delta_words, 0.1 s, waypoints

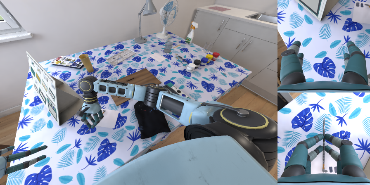R -242 495 173, -8 85 -52, -99 0 14, 0, tips 19 -7 130, 19 8 130, -19 9 131, -19 -9 131. L -454 445 35, -1 86 50, 100 0 2, 112, tips 19 66 131, 19 -66 131, -19 -66 131, -19 66 131. Base. Head -26 52. Camera 566, 0 79 61, 100 0 0

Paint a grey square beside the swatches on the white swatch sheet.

R right 1 away 1 tipaway 0t500512494i501482490m501482491r501517491 L right 0 tipaway 0 B500500499 E499500
